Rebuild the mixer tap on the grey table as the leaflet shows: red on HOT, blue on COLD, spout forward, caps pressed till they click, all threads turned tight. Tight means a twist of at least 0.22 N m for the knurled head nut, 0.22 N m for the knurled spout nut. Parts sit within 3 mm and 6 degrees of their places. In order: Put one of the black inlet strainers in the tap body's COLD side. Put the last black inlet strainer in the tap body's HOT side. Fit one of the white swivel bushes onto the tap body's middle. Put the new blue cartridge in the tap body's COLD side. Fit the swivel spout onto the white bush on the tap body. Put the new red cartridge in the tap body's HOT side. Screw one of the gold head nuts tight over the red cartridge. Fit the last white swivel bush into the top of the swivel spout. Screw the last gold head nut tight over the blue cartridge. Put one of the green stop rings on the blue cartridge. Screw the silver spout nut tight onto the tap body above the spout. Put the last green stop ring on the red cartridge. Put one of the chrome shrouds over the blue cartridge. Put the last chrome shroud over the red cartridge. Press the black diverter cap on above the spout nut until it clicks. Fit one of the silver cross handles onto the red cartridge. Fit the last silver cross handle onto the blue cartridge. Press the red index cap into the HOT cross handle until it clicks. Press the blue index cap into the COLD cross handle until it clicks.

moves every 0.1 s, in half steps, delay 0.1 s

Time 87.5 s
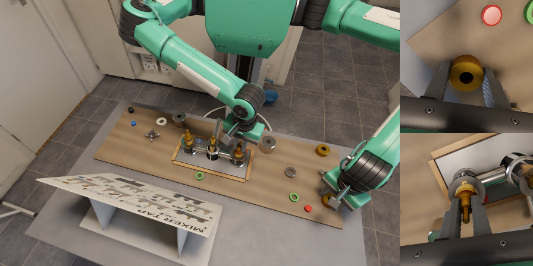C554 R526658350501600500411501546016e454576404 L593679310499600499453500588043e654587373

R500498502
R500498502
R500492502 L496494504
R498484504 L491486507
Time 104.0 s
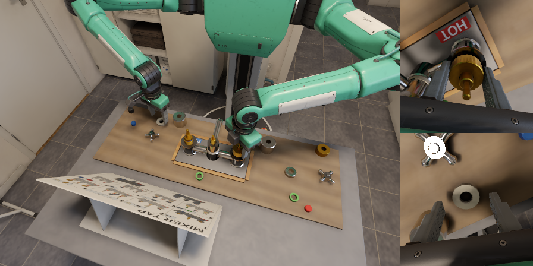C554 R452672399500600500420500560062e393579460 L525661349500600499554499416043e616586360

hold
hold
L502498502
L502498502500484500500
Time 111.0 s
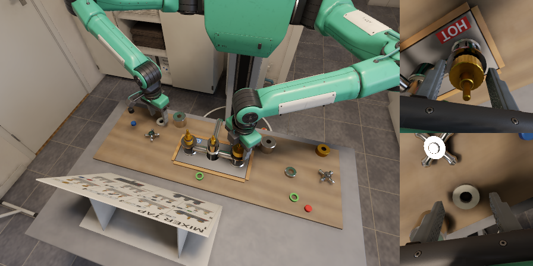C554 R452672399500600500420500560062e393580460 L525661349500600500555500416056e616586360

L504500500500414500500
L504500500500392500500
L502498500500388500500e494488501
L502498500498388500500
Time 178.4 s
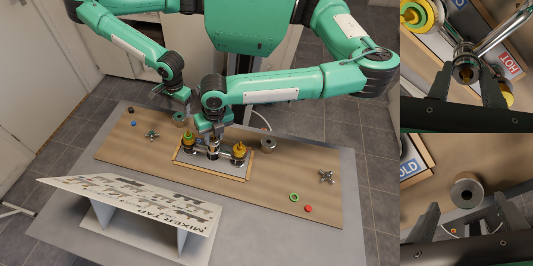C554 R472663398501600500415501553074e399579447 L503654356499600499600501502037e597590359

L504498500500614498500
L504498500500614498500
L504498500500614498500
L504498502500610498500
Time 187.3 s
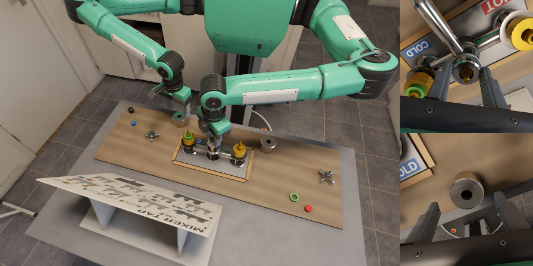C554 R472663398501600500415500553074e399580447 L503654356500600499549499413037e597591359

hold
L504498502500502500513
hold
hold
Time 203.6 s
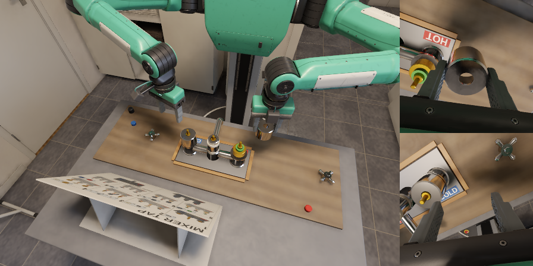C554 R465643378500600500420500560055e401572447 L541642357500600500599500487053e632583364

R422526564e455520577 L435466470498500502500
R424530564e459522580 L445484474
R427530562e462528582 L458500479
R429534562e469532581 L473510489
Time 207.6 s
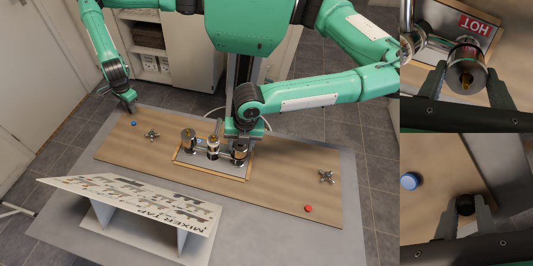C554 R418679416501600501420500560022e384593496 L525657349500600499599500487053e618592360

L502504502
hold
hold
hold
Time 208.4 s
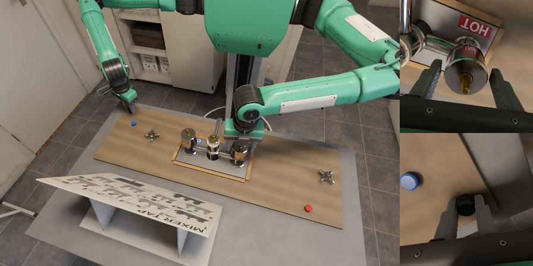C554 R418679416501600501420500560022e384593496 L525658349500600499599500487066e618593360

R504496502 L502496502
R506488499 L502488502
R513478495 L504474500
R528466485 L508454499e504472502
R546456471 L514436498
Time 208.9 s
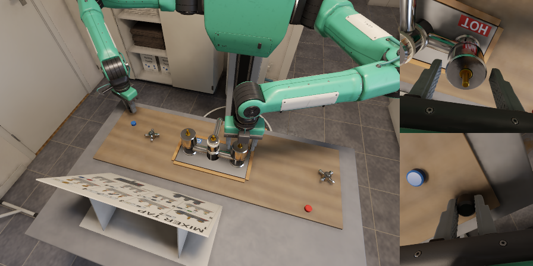C554 R421675414500600501420500560022e384591495 L525653349500600499599500487066e619589360

R563450459 L533434494
R574448452500502500500 L556446488
R578450448 L580468483
R580454449498502500500e520468414 L595490479500502500487
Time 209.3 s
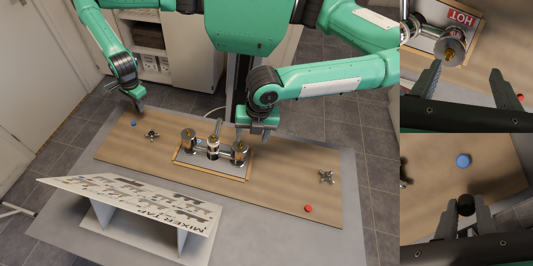C554 R436664404500600501421499561022e386586479 L537641346500600499599500487066e629584363

R582456449498502500500e526466410 L601508479
R581458447500504500500e533468407 L601520479500502500500
R581460447e539470408 L599528479
R582460447500502498500e542474412 L597532479502502500500
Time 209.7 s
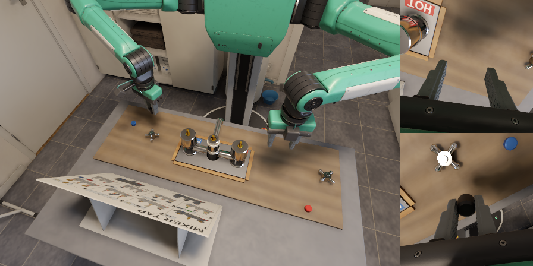C554 R453655392500600501422499563022e393578459 L559645341499600499599501486053e648588370

R582462449498504498500e545472419 L595534479500502500500
R580464449498504500500e551476419 L593538480500502498500
R581464447e555480420 L591542482500502498500
R581466447500502500500e559484422 L587542482
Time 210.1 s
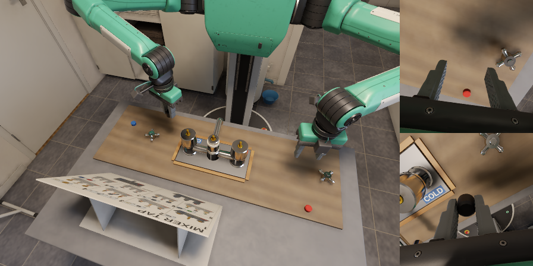C554 R471647380500600501424499565022e404572441 L579654336500600500599500484053e663592378

R582468447e565484425 L578538483
R582470447498504500500e568486429 L566534485500502500500
R580472449e568490435 L551528490
R578478450498502498500e569492439 L537522494
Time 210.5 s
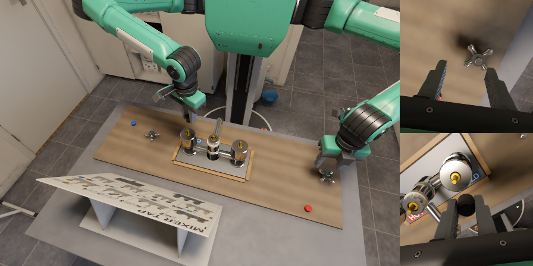C554 R490641367499600501425499566022e419569426 L595663332499600500599501483053e671595385

R569486456 L522516499
R557492460 L510510499
R544504471 L504504500
R530514481
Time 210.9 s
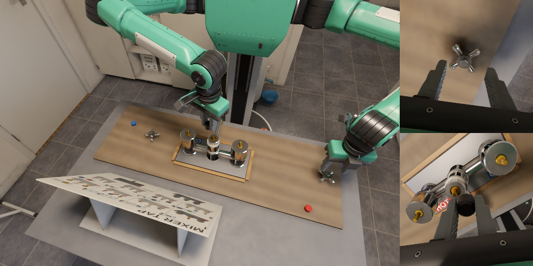C554 R503640358500600501426500567022e432569416 L598666331499600500599501483053e673596387

R515516492
R504512500
R500506504
hold
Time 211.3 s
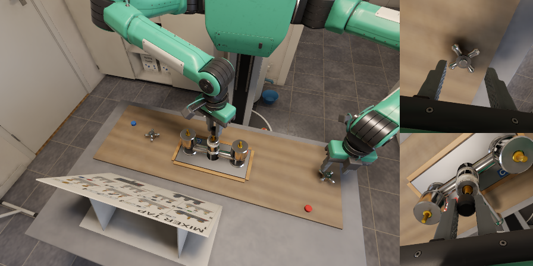C554 R506643357500600500425500567022e434570414 L598666331500600500599500483053e673596387

hold
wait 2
R494500503 L496496504
hold
hold
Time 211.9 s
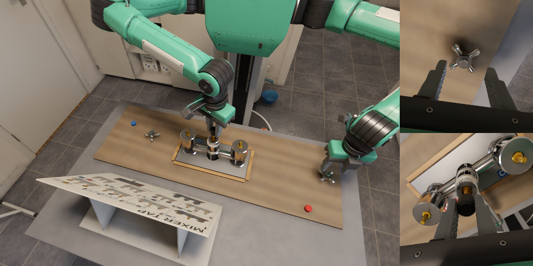C554 R505643357500600500425500567022e433571414 L598665331500600500599500483053e673596386

hold
R498506504
R498516502
R498518502 L498498502
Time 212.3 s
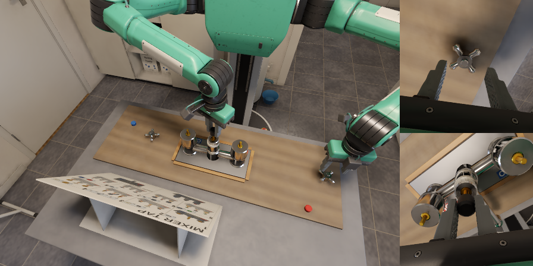C554 R505645357500600500425500567022e433572414 L598665331499600500599500483053e673596386

R498514502 L498500502
R498510504 L498512502
R500510504 L496524502498504500500
R500512502 L496532500
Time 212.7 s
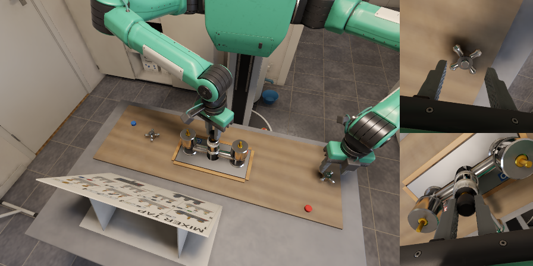C554 R505648357500600500426500567022e433573414 L597669331500600499598500482053e672597386

R498512502 L496536500500502500500
R498512502 L498534502
R500512504 L498524502
R500510504 L500514502
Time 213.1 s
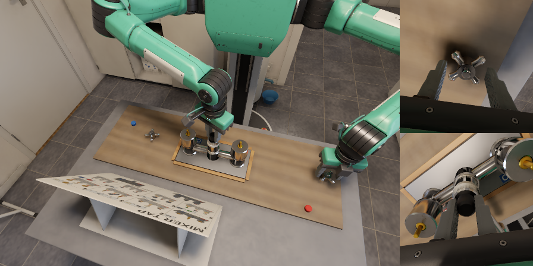C554 R505651357500600500426500567022e433574413 L597676330500600499598500481053e671600385

R498512502 L500506502500500500460
R498514502 L498502502500502500460
L498500502498502500460
R498510502 L498498502500500500490
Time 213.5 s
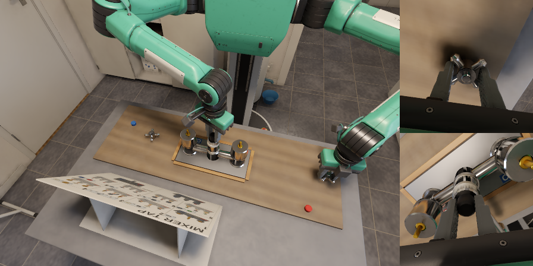C554 R505651357500600500426500567022e433575413 L597677331500600499598500480033e671600385

R498506502 L498500502500500500490
R498502504 L498498500500500500490
R498498504500500500500
hold
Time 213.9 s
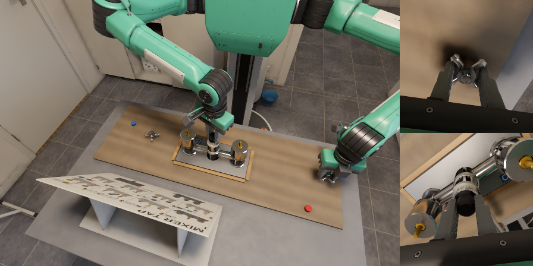C554 R505651357500600501426500567022e433575413 L597677330499600500598501480032e671600385

hold
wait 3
R498496502500500500513
hold
hold
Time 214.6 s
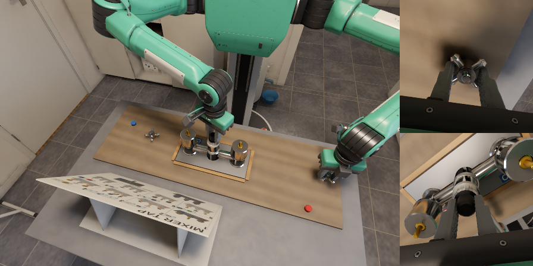C554 R505651357500600501426499567034e433574413 L597677330499600499598500480032e671600385

R500498504
R500494504 L496494504
R498482504 L491484505
R491464505 L475470507
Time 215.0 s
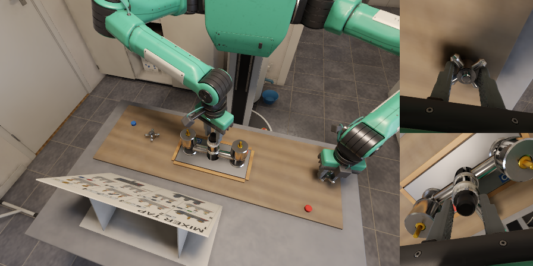C554 R505649357500600501426499567035e433574414 L596676331499600499598501480032e671600385

R483444510 L456456513500498500500
R466440516 L437446519500490498500e467480470
R443450526500502500500 L421440523500482498500e456476465
R422472533500502500518 L411438524500474500500e450476462
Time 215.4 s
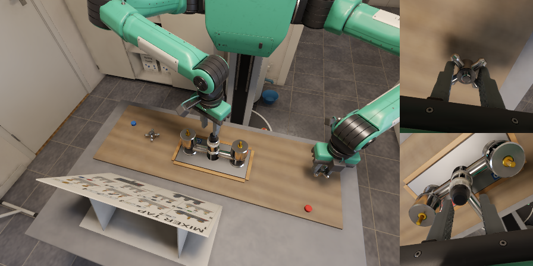C554 R499639359500600500426500567035e427568420 L586667333500600499599500485032e664596379

R409498538 L409440524500470500500
R405518540500502500500e435508557 L411444524500468500500
R407530540 L409446526500466500500
R409540538 L409448526500466500500
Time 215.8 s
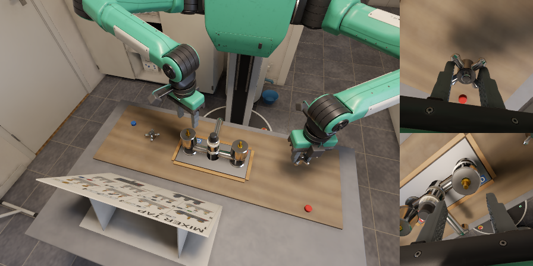C554 R479639367500600500427500568053e412569433 L566654338500600499600500509032e651591371

R411548538500502500500 L407450524500468500500
R415552537 L407454524500468500500
R420556535 L407456526498468500500e417472472
R428556532502502502500 L412462526500472500500e420476477
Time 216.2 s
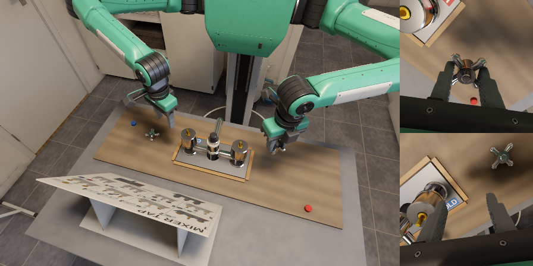C554 R460651374501600500427500569053e400577446 L545644343501600499594500534032e634585364

R439550527 L421470523500480502500e424484481
R451544521 L433484519500488502500e435490487
R466538516 L448496514e447498490
R479530512500500500500 L467502510e464502494
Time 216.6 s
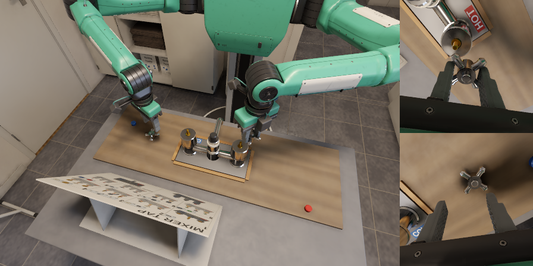C554 R447662379500600501428500569053e395582453 L528639348501600500589500546032e620582361

R489518507 L485508506
R498508504 L498508504
hold
L502500502
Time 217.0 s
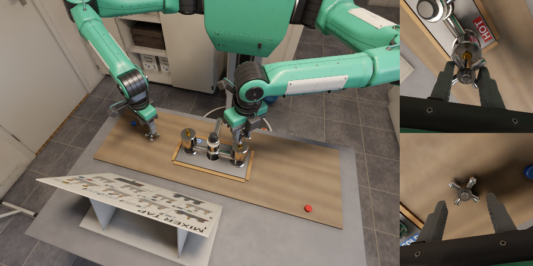C554 R445666381500600501428500569053e394584454 L524641349500600499589500546032e617583360

hold
hold
hold
hold
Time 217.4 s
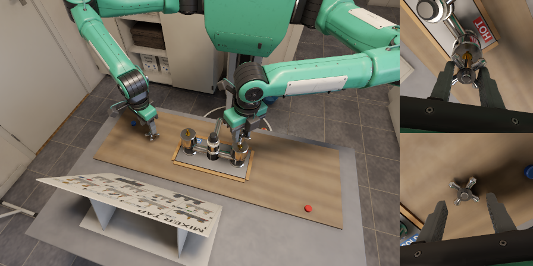C554 R445666381500600501428500569053e394584454 L524641349500600499589500546032e617583360

R504498500 L506498501
R506498501
hold
L504498502
hold
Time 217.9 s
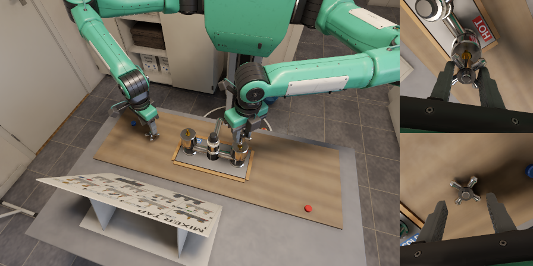C554 R445666380500600501428500569053e395584454 L525641349500600499589500546032e618583360

R502500502 L502498502
R502512502 L502506502
R502524500500498500500 L502514504
R502534500 L502516502500502500500
R504538502498498500500 L502514502
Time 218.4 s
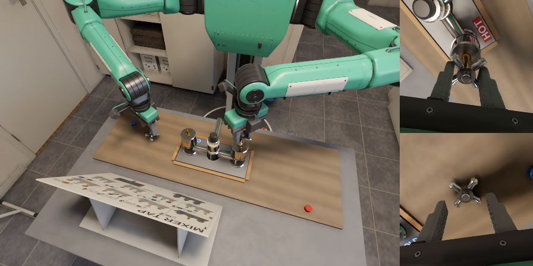C554 R445670380500600501427500569053e395586453 L525643349500600499589500546032e618585360

R504532502e506512487 L502512502
R502524502 L502512502
R502514502 L502514502
R502508502500500500460 L502512502
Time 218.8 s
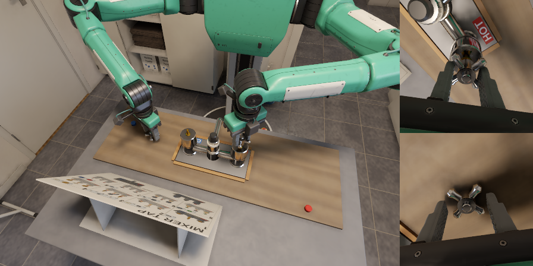C554 R446677380500600500427500568053e395588451 L525647349500600499589500545032e618586360

R502502502500500500460 L502510502
R500498502500500500460 L502510502
R502498502500500500490 L502506502
R502498500500500500490 L502502502
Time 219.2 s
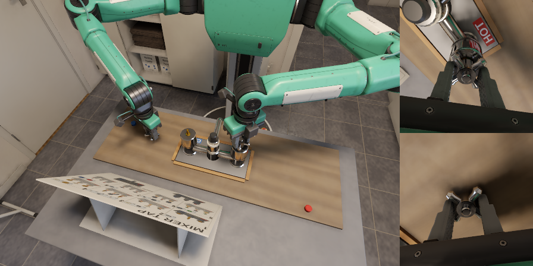C554 R445678381501600501427500568032e395588451 L525650349500600499589500545032e618587360

R502498500500500500490
R502498502500500500490
R502498502
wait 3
L502498502500500500513
hold
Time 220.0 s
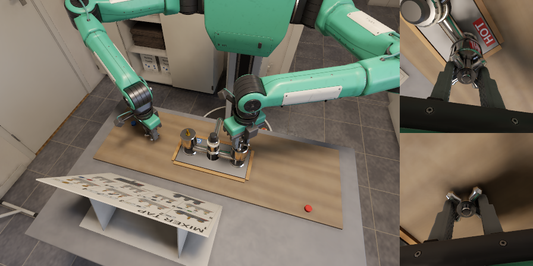C554 R446678380501600501427500568032e395589451 L525650349500600499589500545032e618588360

hold
hold
R502492500 L504494502
R504480500 L504484500
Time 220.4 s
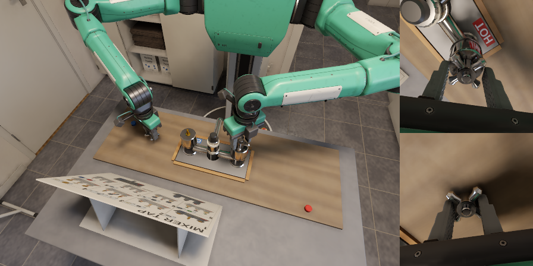C554 R445677380501600501427500568032e395588451 L525650349500600499589500545045e618587360

R510460499 L511470495
R519440494500502502500 L522460484
R534424488500508502500 L540466470
R550416482500516500500e523458470 L560484452
